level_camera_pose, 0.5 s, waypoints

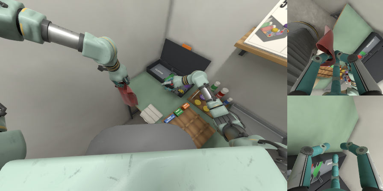R 163 589 486, -66 68 32, -42 -68 60, 32, tips 0 -24 147, 21 12 147, -20 12 147. L -107 433 372, 14 97 19, -23 -16 96, 0, tips 0 5 147, 3 -8 147, -8 0 147. Base. Head -3 56. Camera 1491, 0 83 55, 100 0 0
R541647372434568532458432560032t500500500i500500500m500500500 L473608343514597519477484596000t500500500i500500500m500500500 B500500500 E500500

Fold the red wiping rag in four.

Ri499499500 L473608343514597519477484596043t500472480i469525468m537516468
